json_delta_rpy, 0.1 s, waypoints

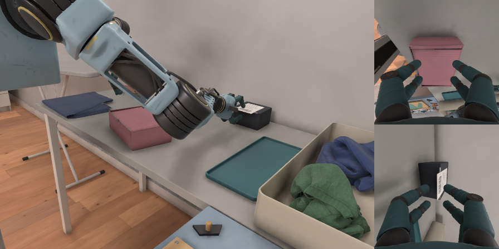R 705 -224 90, 94 0 -35, 35 0 94, 25, tips 19 -21 131, 19 21 131, -19 21 131, -19 -20 131. L 440 87 147, -6 -29 -96, 96 -27 2, 58, tips 18 37 131, 19 -37 131, -19 -37 131, -19 37 131. Base. Camera -135 -698 404, 71 60 -38, 66 -75 5

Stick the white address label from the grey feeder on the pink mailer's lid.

{"right": {"position": {"x": 3.5, "y": 0.1, "z": -1.2}, "grip": 0.22, "thumb": {"thumb_x": 0.0, "thumb_y": 0.6, "thumb_z": 0.0}, "index": {"index_x": 0.0, "index_y": 0.3, "index_z": 0.1}, "middle": {"middle_x": 0.0, "middle_y": -0.4, "middle_z": 0.4}}, "left": {"position": {"x": -0.6, "y": -0.3, "z": 0.4}, "rotation": {"roll": 0.7, "pitch": -0.1, "yaw": 0.2}, "thumb": {"thumb_x": 0.0, "thumb_y": 0.2, "thumb_z": 0.0}, "index": {"index_x": 0.0, "index_y": -0.7, "index_z": -0.3}, "middle": {"middle_x": 0.0, "middle_y": -0.6, "middle_z": -0.3}, "ring": {"ring_x": 0.0, "ring_y": 0.4, "ring_z": 0.0}}, "base": {"forward": -0.3, "left": -0.2, "turn_left": 0.0}}
